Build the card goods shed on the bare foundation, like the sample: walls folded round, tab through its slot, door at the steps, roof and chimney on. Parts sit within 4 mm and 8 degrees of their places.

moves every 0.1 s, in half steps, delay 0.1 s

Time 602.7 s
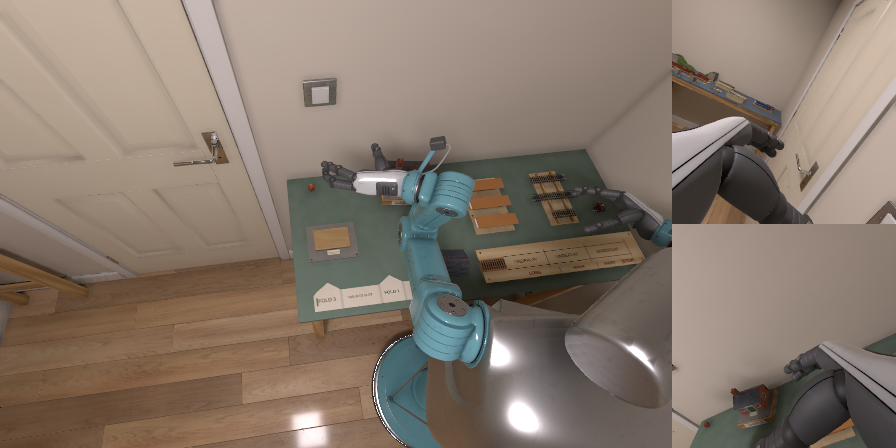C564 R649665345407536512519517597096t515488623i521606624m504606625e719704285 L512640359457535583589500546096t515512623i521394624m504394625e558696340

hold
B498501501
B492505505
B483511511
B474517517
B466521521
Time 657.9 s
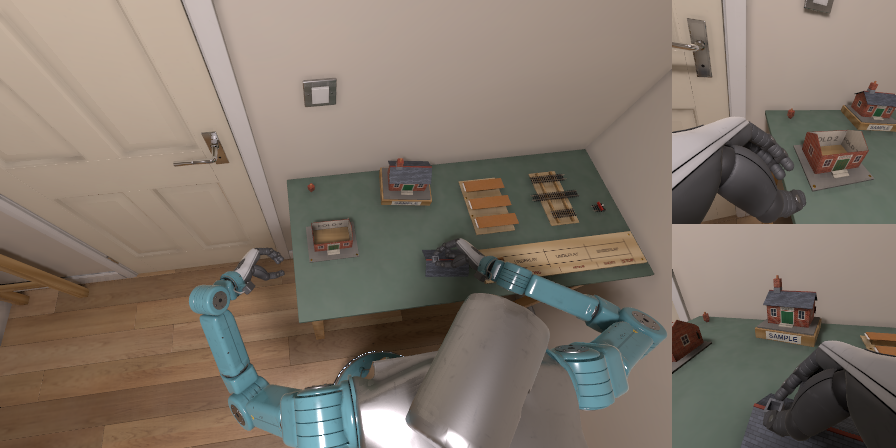C564 R585739340433575498497500600007t515531625i515562626m506544574e682700281 L467720325573567510521492403025t515473624i521433625m504434625e457727241

R500502500t501510498i502488497m500500497
Rt501516495i503483494
Rt502517495m500500497
Rm500500497
Ri502484494m500500497
Rm500500497
Rt501516495m500500497
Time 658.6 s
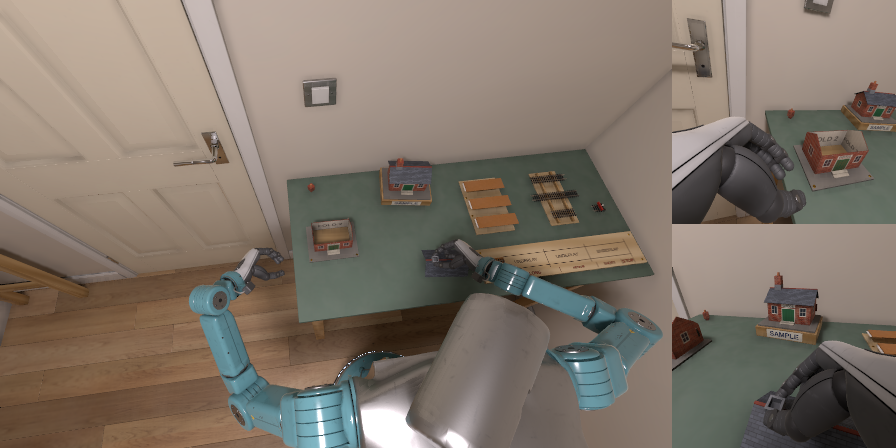C564 R585740340434575498497500600005t515532624i516560626m506544569e681701281 L467720325573567510521492403025t515473624i521433625m504434625e457727241

hold
Rt501515495i502485495m500500497
hold
Rm500500497
R497488501
R492464503t501514496m500501498
R482434504i502485495m500501498e497484528
R473410505
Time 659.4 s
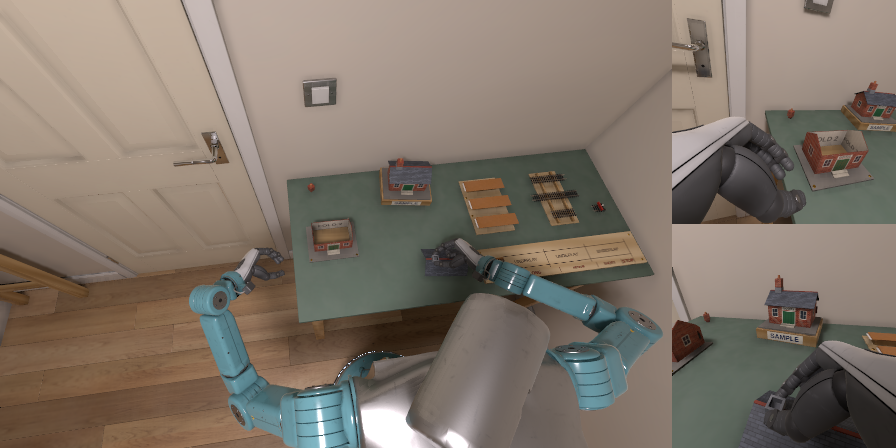C564 R584737340433575498497500600005t515532624i515560626m507544564e681700282 L467720325573567510521492403025t515473624i521433625m504434625e457727241

R454406508499498502500t501513496i502486495
R426418514499496502500
R405432520499496502500
R395444522501496503500
R391454522501494503500e387518587
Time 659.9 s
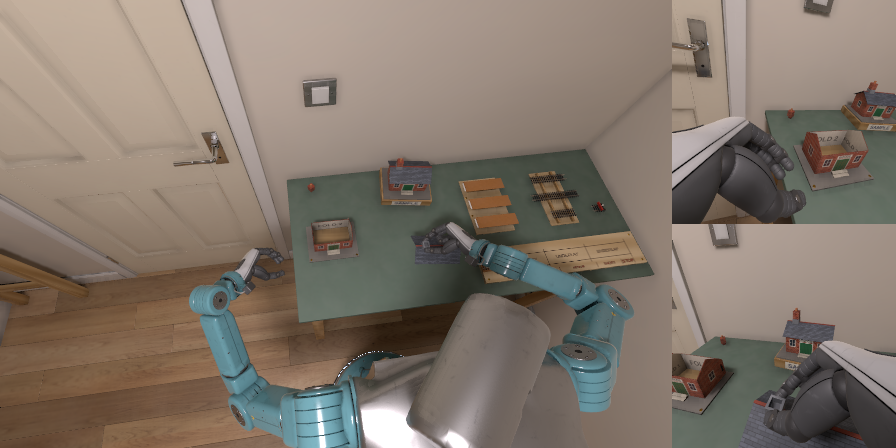C564 R569716343433574497495500600006t515531624i515560626m507545563e669704298 L467720325573567510521492403025t515473624i521433625m504434625e457727241

R388462523501494503500t502514496e386506577
R385474525e384502563
R383484524501496503500
R381496523501494503500
R383508524501494503500
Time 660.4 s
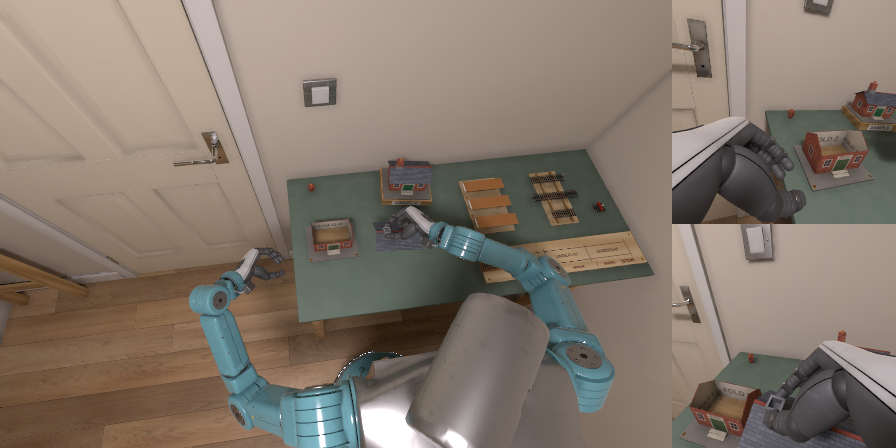C564 R539707349432573494491500600006t515531624i515560626m507545563e639706317 L467720325573567510521492403025t515473624i521433625m504434625e457727241

R385520525501496503500
R386530523501496503500e405496506
R391534522e409492499
R397532522501498503500e411490494
R414528520e422490490
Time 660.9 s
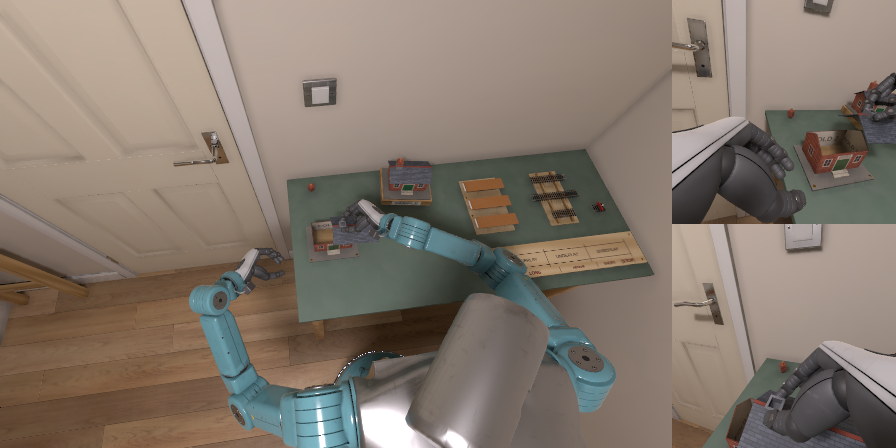C564 R509712355431572490486500599006t516531624i515560626m507545563e612705320 L467720325573567510521492403025t515473624i521433625m504434625e457727241

R437522515e444486496
R462512510e466486501
R484506505e486492502
hold
hold
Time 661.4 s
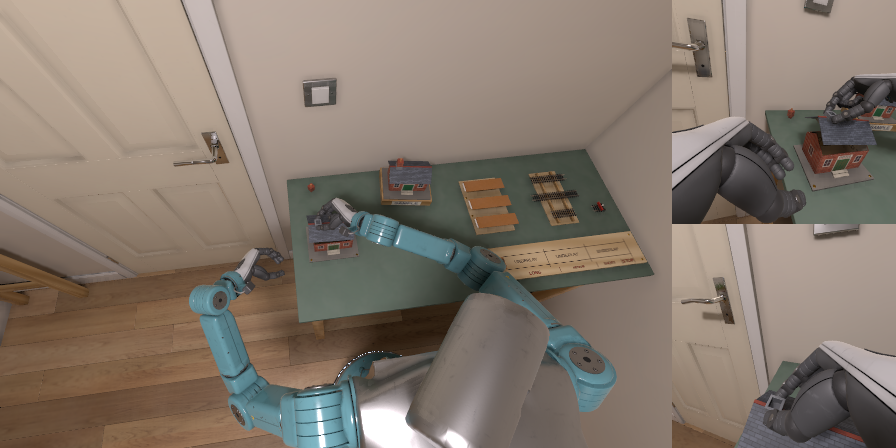C564 R494716358431572490485500599006t516531624i515560626m507545563e599702319 L467720325573567510521492403025t515473624i521433625m504434625e457727241

hold
hold
hold
R502514501e507498504
R504526500e513496506
R507528499501500498500e513500504
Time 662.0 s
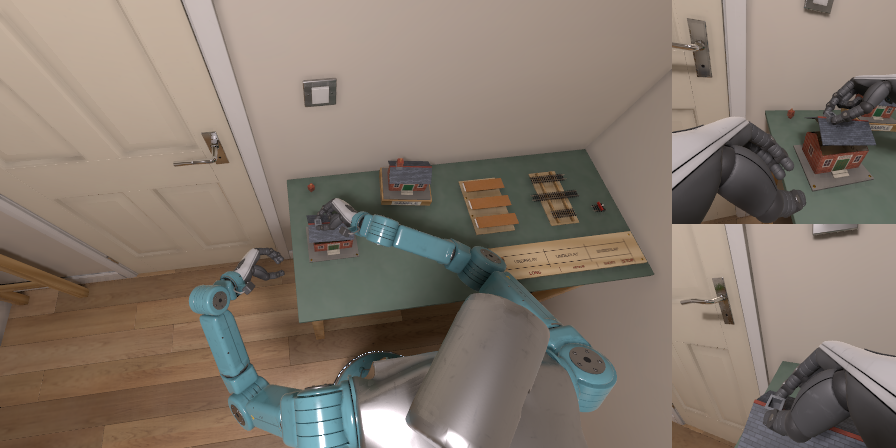C564 R494717358431571490486500599006t516531624i515560626m507545563e600702320 L467720325573567510521492403025t515473624i521433625m504434625e457727241

R505522498501500498500e506502501
R502520501501500494500e499496502
R497520501501500489500e491486504
R494516499503500486500e487478507
R496514498503500486500e485476508
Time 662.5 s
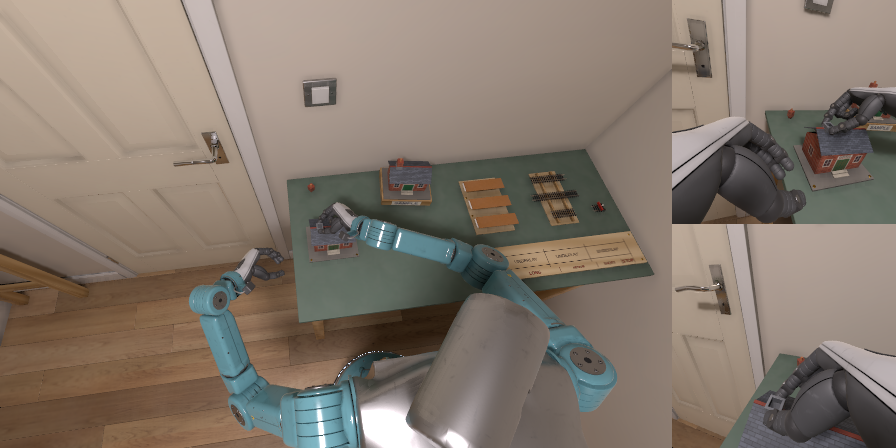C564 R495723358434574491486500599006t516531624i515560626m507545563e601700321 L467720325573567510521492403025t515473624i521433625m504434625e457727241

R498508499
R500502500500500496500
hold
R500500500500500500500
hold
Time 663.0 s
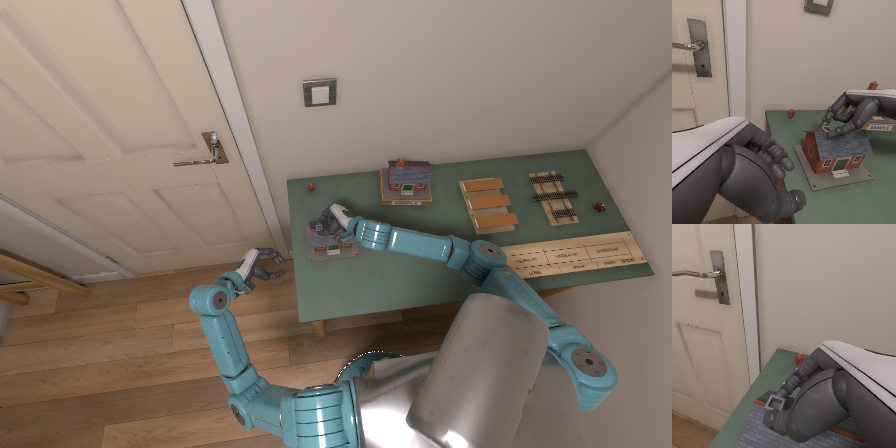C564 R494725358439579492486499599006t516531624i516560626m507545563e599697322 L467720325573567510521492403025t515473624i521433625m504434625e457727241

hold
Lt500501501i500498501
Lt500509502i500489503m500507496
Lt500523502i498476502m501518478
Lt500533499i495470499m501521462
Lt501529498i495472496m500513459
Lt500520496i498482496m500507473
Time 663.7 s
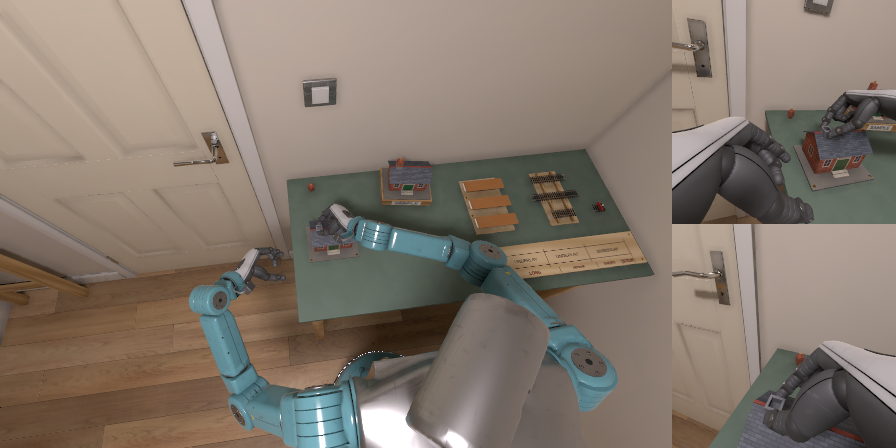C564 R495725358439579492486499599006t516531624i516560626m507545563e599697322 L467720325573567510521492403046t515492626i520412628m505450605e457727241

Lt500510498i498492498m500502486
Lm501501494
Lm501500496
hold
hold
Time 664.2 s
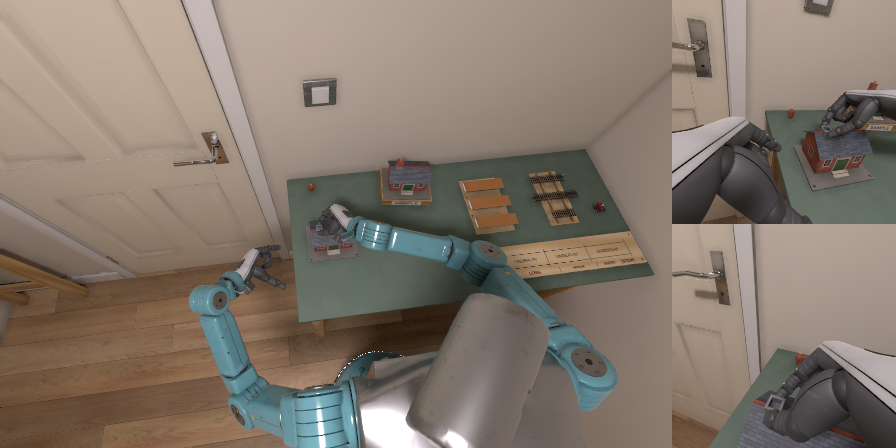C564 R495725358439579492486499599006t516531624i516560626m507545563e599697322 L467720325573567510521492403072t515512623i516395624m506456574e457727241

hold
hold
hold
hold
hold
hold
hold
hold
hold
hold
hold
hold
hold
hold
Rt500514496i502485495
hold
hold
hold
hold
Rt500513496i502487495
hold
hold
Rt501515496i503486495
Rt501516495i503484494
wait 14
Ri502485495 L501500503t500497501i499504501
Rt501507498i501493498 L504494520t500489502i499511502
R500498500t500499500i501500500e502488505 L508486542498498499500t501484501i500516501
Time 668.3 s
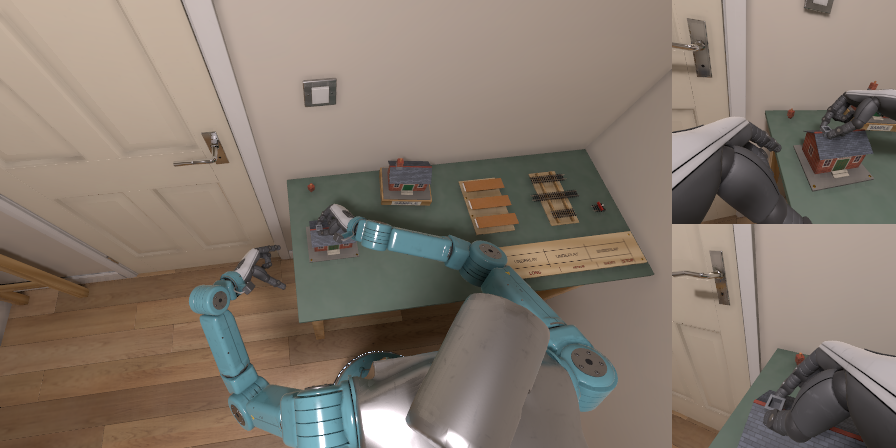C564 R495725358439579492486500599006t515532624i516560625m507545563e599697322 L467720325573567510521492403071t515512623i515395624m506456574e457727241

Ri500501500e501488507 L510480561495492497500t500486501i500514501
Rt500498500i500501500 L513476573492486494500t500490500i500510500
Rt500498500i500502500 L514468580490480493500t500490500i500511500
R500496500t500497500i500503500 L514460585491478496500t500488500i500510500
R506474501t500492500i499510500m500500502e508478511 L514452583492476498500t500490500i500510500
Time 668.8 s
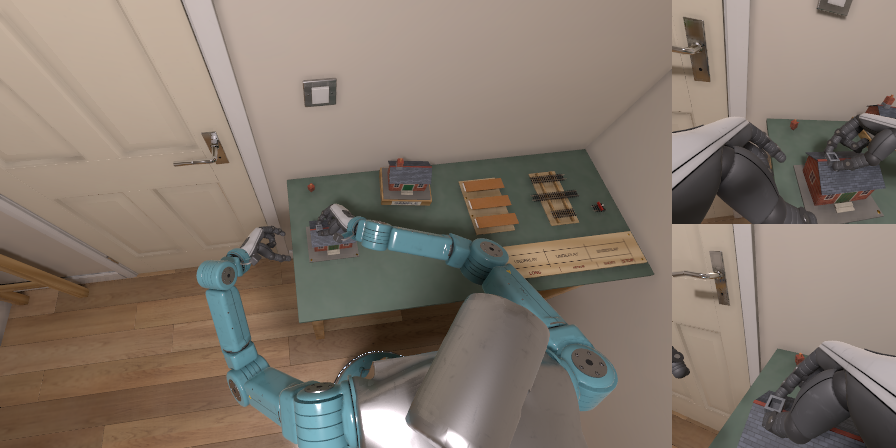C564 R495725358439579492486499599010t515529624i516562626m507545563e599696322 L470714341575565513529486405043t515493625i515415626m506456574e455723255

R517450502t500492500i499510500m500498507e518468518 L514446583493476501500t500490500i500505500
R538430499499500502500m500498508e538468523 L516446584494476504500t500498500i500505500
R559426494497498505500m500498508e563476522 L518454585496474507500t500499499i500505499
R589454484496496509500m500500506 L519474588501474512500t500500499i500503500
R611488475494494513500e621536495 L518496589506474514500t500499500i500503500
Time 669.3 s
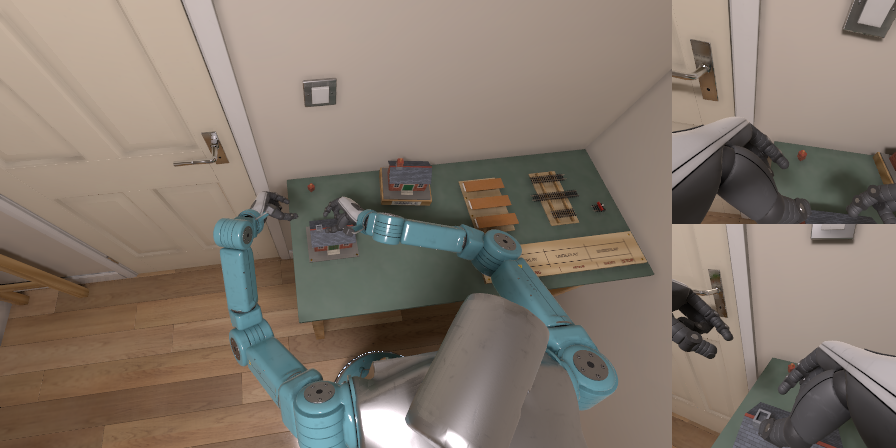C564 R502712357438578491485500599022t515521624i515573626m507543570e607690327 L474702364570568524549480415027t515483625i515426626m506456574e456713276

R622510471492494516500e636548478 L517530582508476515500t501494499i501506499m500500499
R624514470492494516500e641538468 L515556572510480516500t500500501i500500499m500500501
R623512468492494516500e643522455 L513576560511484514500t500498500i500498500m500500501
R623514468492494516500e642510443 L512586553510488512500m500500501
R622512469492492516500 L510588547509492509500
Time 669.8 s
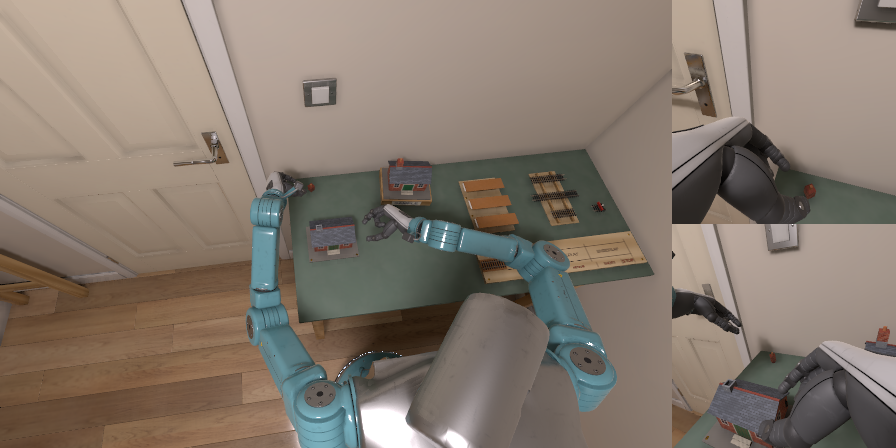C564 R532712350428568484481503598023t515520624i515573626m507543574e641698321 L477710385555573540566492425023t515481624i515429625m506457574e464713285

R622514469492492516500 L508588546507494508500
R617514471492494516500 L509580545
R605516474493494514500 L510572543501498503500
R569526483496496509500 L506556537
R535536493497498505500 L504540529502498501500
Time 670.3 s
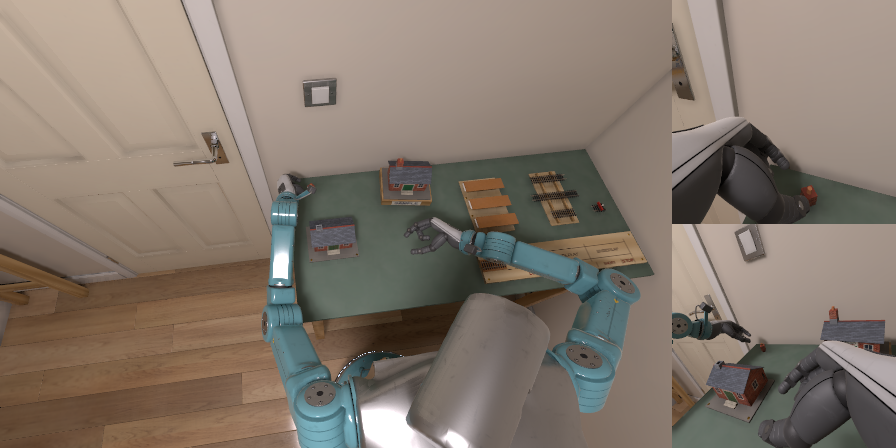C564 R562715342421556476475506597023t515520624i515573626m507543574e673693301 L480730397549574546569499428023t515480624i515427625m506457575e473716287

R511528496 L502522514
L500510504
R500502500
hold
hold
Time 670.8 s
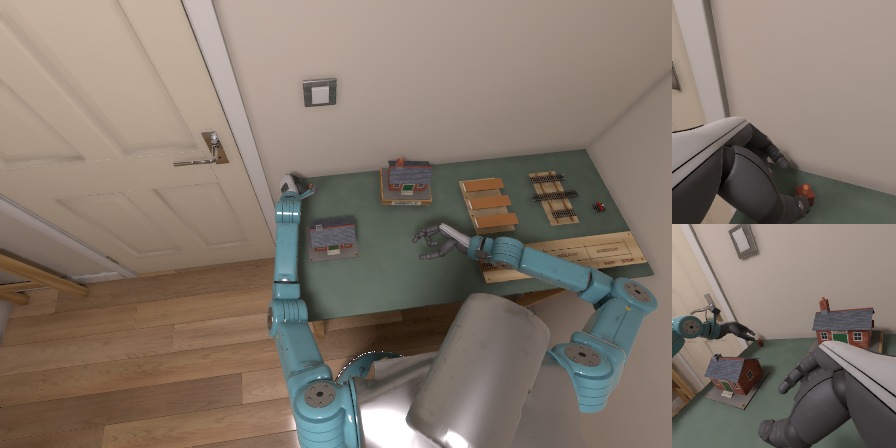C564 R566719340420554475474506596023t515520624i515573626m507543574e677692297 L480736401548574547570500428023t515480624i515427625m506457575e475715289

L506516505t500495500i500505500
L514532512t500489500i500511500
L518540513t500488500i500512500
L514534512498500499500t500495500i500506500
L510520507t500496499i501505499m500500499
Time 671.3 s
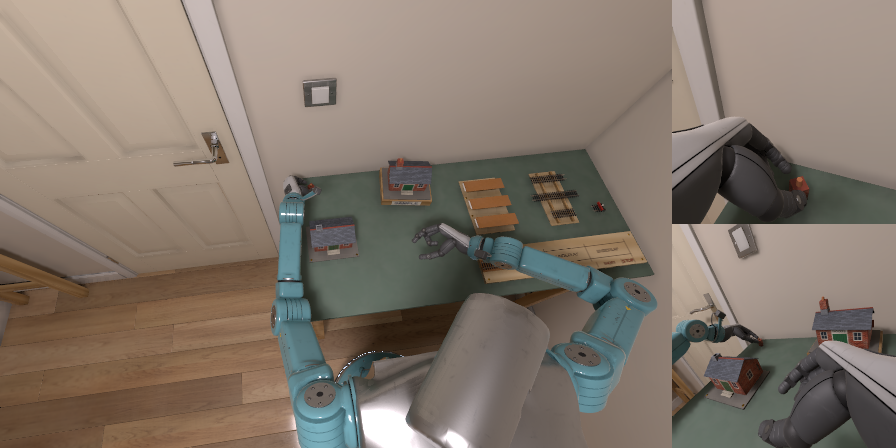C564 R566720341420554475474506596023t515520624i515573626m507543574e677692297 L482741403548574547570500428010t515471624i515435626m506457575e478715290

Lt500491497i501510497m500500497
L500502500t501485496i502515495
Lt501486496m500500497
Lm500500497
Lt501486496m500500497
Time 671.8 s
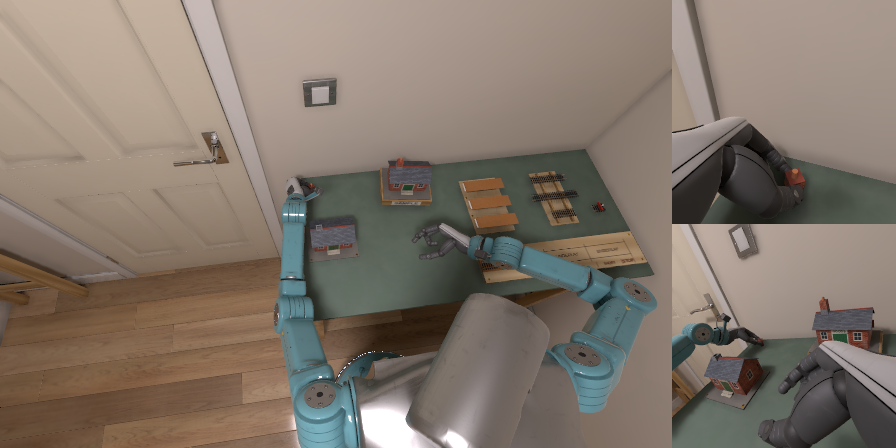C564 R566720341420554475474506596023t515520624i515573626m507543574e677692297 L484744404548574546570499428004t515467624i516440625m506456571e479715291

Lm500500497
Lm500500497
hold
Lm500500497
hold
Lm500500497
hold
L499488497
L501466494m500499498
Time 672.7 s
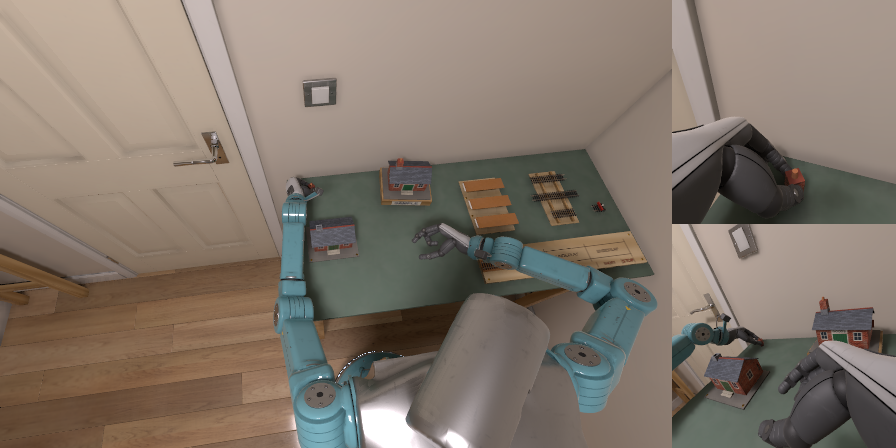C564 R566720341420554475474506596023t515520624i515573626m507543574e677692297 L483744404548574546570499428004t515467624i516440625m507456564e479715291

L503438486
L504416479500502500500
L506408465500512500500
L510412445500528500500
L513424424500542500500
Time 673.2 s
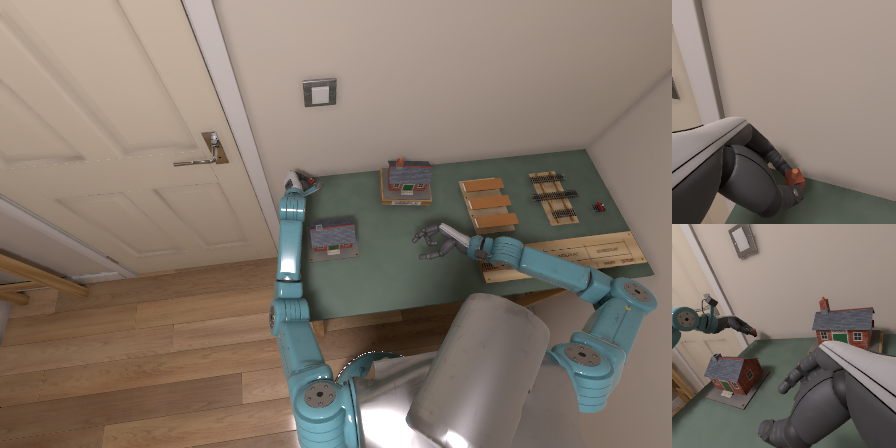C564 R566720341420554475474506596023t515520624i515573626m507543574e677692297 L484728399549574545568499426005t515467624i516440625m507455563e476715289

L515436411498550499500
L518448406498554499500
L520460401498558499500
L518482402499552497500e453500456
L517508408499536497500
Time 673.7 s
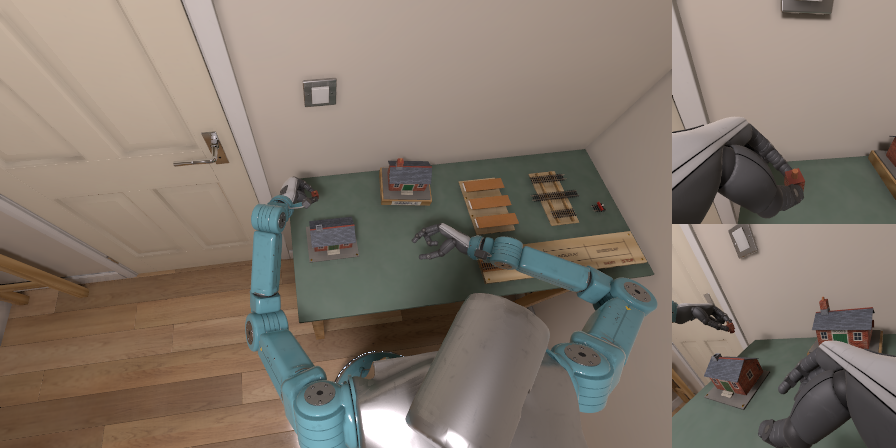C564 R566720341420554475474506596023t515520624i515573626m507543574e677692297 L489712375563575520531499405005t515467624i516440625m507455563e462715281

L515526425498520499500
L512528444
L506520465
L504510484
hold
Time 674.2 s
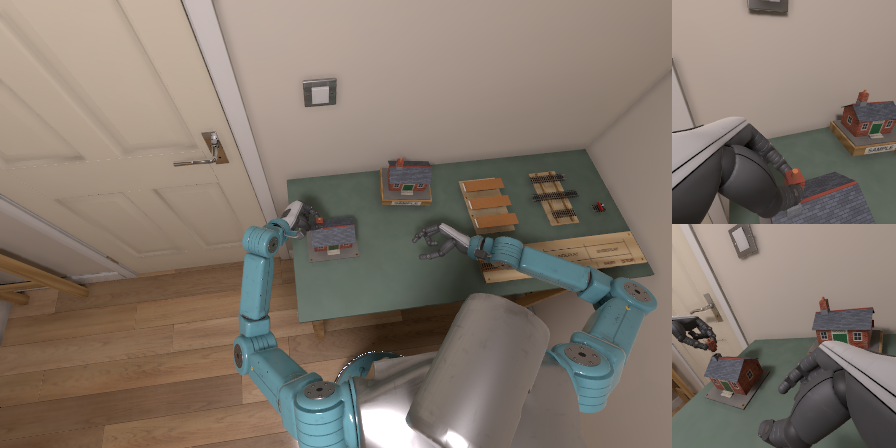C564 R566720341420554475474506596023t515520624i515573626m507543574e677692297 L492716357566575509515499401005t515467624i516440625m507455563e457719268

hold
L497506501501498498500
L495512502501496498500
L496512500
L498508499
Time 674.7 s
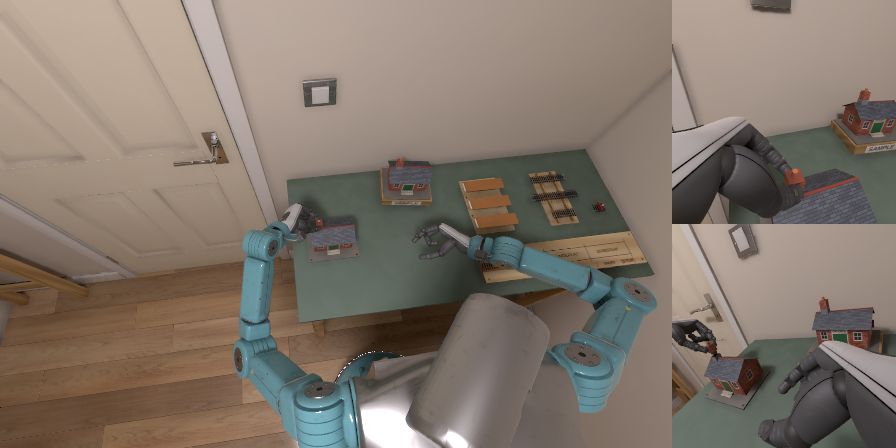C564 R566720341420554475474506596023t515520624i515573626m507543574e677692297 L492718357567574510516499401005t515467624i516440625m507455563e457720267

L500508500
L500510500
L500512500
L500512500
L500508500
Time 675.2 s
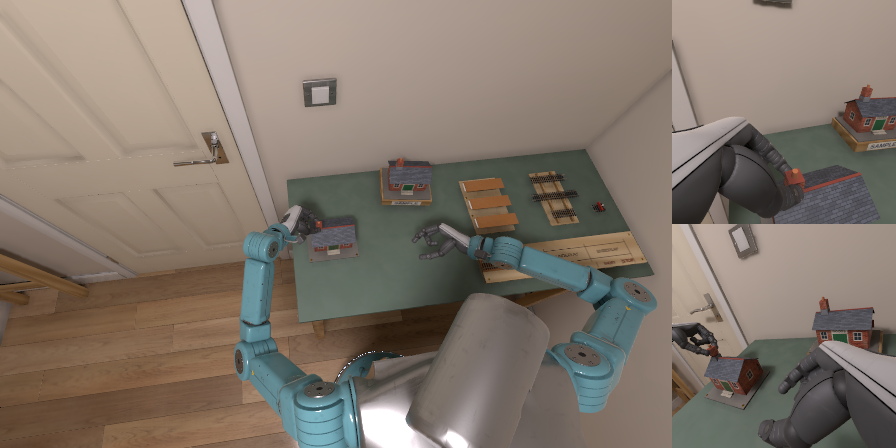C564 R566720341420554475474506596023t515520624i515573626m507543574e677692297 L492720357566574510516499401005t515467624i516440625m507455563e457721266

L500504500
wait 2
Lt501493498i501507498
L500500500t499500500i500501500
Lt500501500i500499500
Lt500502500i500498500
Lt500502500i500498500
L500496500t500503500i500497500
L489480499t500508500i500492500m500501504
L476462495t500509500i500491500
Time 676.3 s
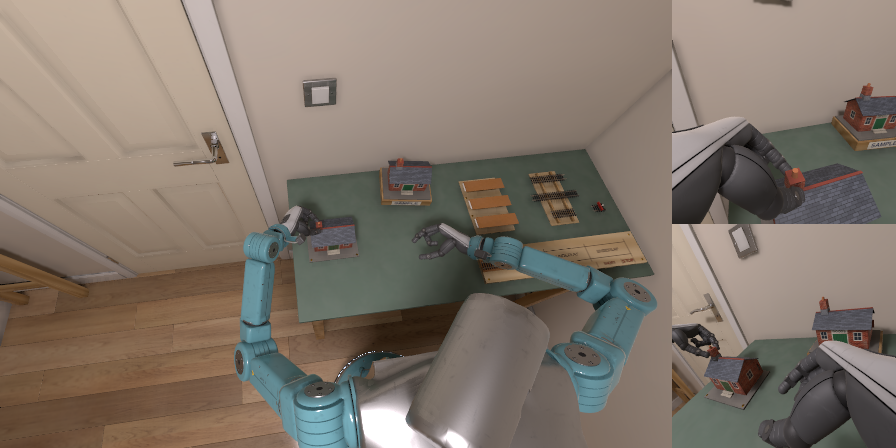C564 R566720341420554475474506596023t515520624i515573626m507543574e677692297 L492721357566574510516499401009t515470624i515436625m507455563e457721265

L460450482m500500506
L452446467501500498500t500504500m500500506
L447458449499500497500i500498500m499500506
L447474436m499500505
L451484429498500499500
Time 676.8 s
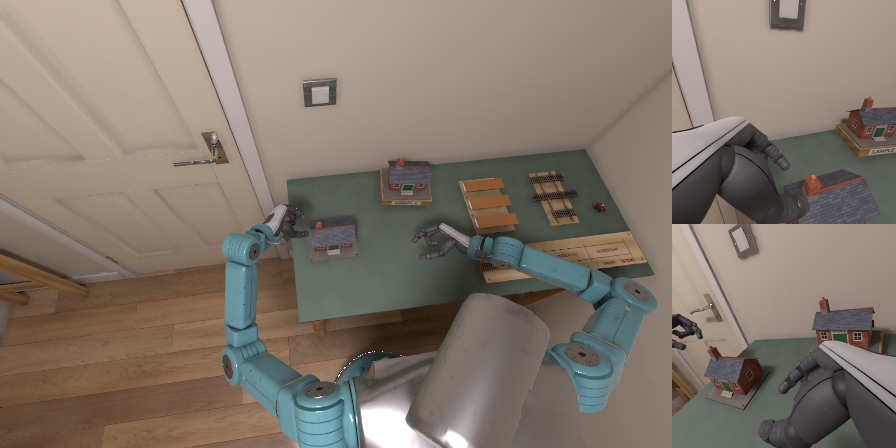C564 R566720341420554475474506596023t515520624i515573626m507543574e677692297 L482709351567573510517499401022t515479624i515427625m507456571e450717262

L454488430m500500502
L462492441498500499500
L472494457
L484496479
L495498493
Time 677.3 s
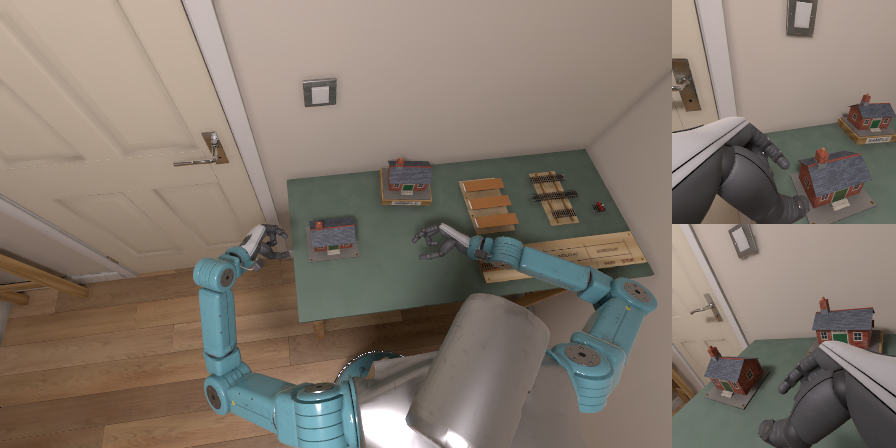C564 R566720341420554475474506596023t515520624i515573626m507543574e677692297 L471706335568573510517498402023t515479624i515426625m506456574e445716249

hold
hold
hold
hold
hold
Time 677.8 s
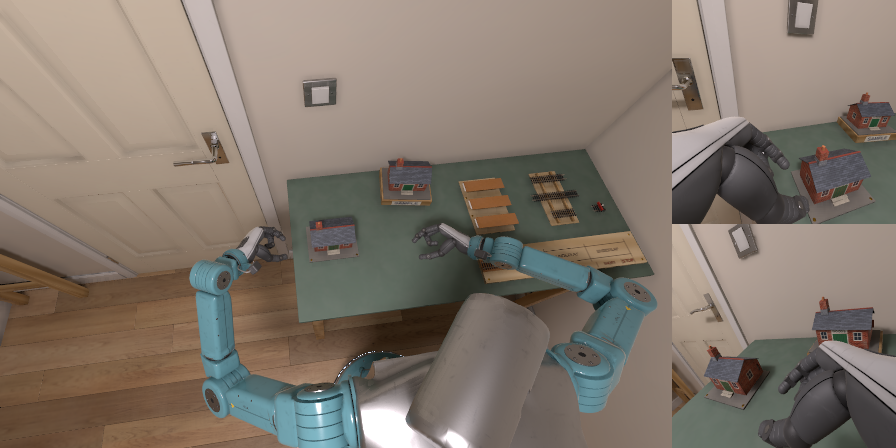C564 R566720341420554475474506596023t515520624i515573626m507543574e677692297 L470706334568573510517498401023t515479624i515426625m506456574e444715248

hold
hold
hold
hold
hold
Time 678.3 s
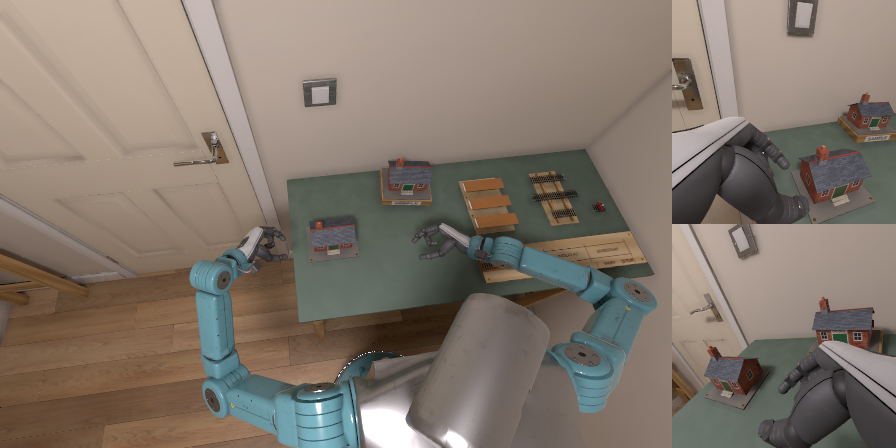C564 R566720341420554475474506596023t515520624i515573626m507543574e677692297 L470706334568573510517498401023t515479624i515426625m506456574e444715248

done
